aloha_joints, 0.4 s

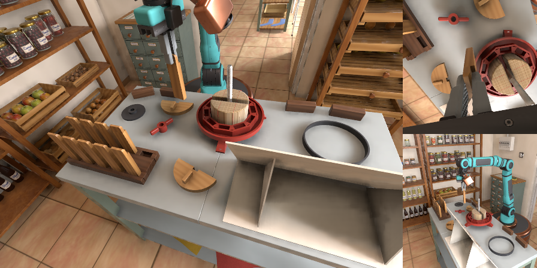R joints 15 6 79 0 94 -66, 695 -173 285, 0 0 -100, -78 63 0, 8. Camera 1179 -123 508, -68 0 -74, 11 99 -10
[0.266, 0.110, 1.386, -0.003, 1.643, -1.157, 0.07]

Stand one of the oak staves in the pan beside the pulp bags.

[0.099, -0.008, 1.509, -0.003, 1.642, -0.798, 0.00]
